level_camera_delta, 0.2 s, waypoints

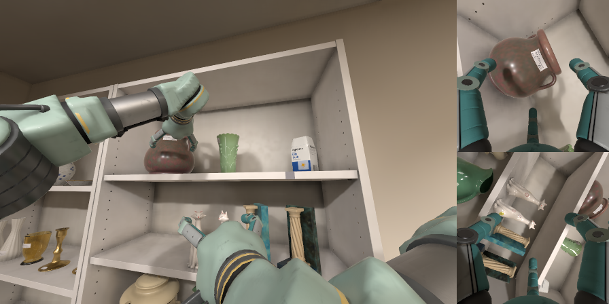R -20 103 315, -24 6 97, -2 -100 6, 116, tips 0 -66 147, 57 33 147, -57 33 147. L -188 -161 510, -42 11 90, -5 -99 11, 130, tips 0 73 147, 63 -36 147, -63 -36 147. Camera 227, 0 -21 98, 100 0 0

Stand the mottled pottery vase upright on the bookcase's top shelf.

R500500500500499500499t500500500i500501500m501500500 L504499412500508500510t500505500i504498500m496498500
